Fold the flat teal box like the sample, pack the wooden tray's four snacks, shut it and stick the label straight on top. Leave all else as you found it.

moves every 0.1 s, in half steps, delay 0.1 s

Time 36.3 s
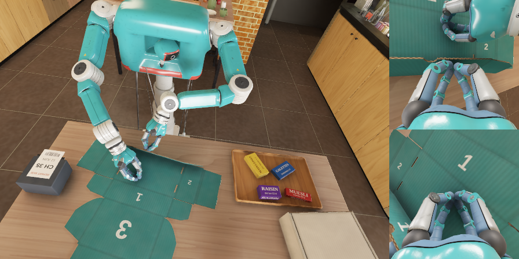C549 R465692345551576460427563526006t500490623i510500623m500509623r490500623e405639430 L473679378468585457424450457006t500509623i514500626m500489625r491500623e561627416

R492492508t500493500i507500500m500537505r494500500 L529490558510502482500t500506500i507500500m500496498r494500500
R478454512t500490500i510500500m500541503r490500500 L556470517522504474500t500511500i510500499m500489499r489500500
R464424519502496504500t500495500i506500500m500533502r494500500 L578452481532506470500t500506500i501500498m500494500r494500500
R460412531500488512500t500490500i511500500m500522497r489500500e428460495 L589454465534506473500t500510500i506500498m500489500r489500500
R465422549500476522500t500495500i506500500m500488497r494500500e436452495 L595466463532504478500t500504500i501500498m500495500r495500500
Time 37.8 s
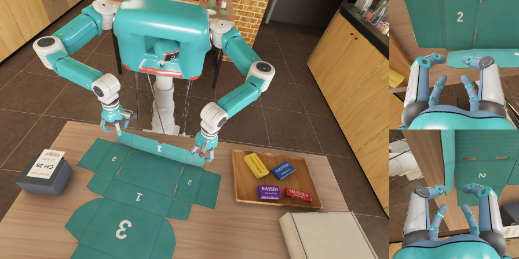C549 R439671388501600499412500452046t500471623i529500623m500530623r470500623e378617429 L529671364499600500413500451046t500530623i530500623m500470623r470500623e577611418

hold
L500498502
hold
hold
R500500502 L500496504
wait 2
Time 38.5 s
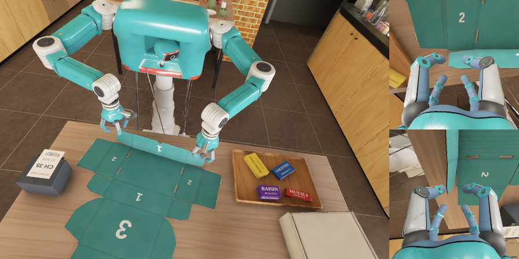C549 R438671388500600500413500451046t500471623i529500623m500530623r470500623e378617429 L529671364500600500413500451046t500530623i530500623m500470623r470500623e577611418

hold
R506518506500506502500m500499500 L500520510500494498500i499500500m500501500
R510540512500514502500t500502500i499500500m500498500r501500500 L500542516500486498500t500499500r501500500
R510552514500516500500t500501500 L500552518500482500500
R508546512500514500500t500505500i496500500m500496500r504500500 L500546516500484500500t500495500i496500500m500504500r504500500
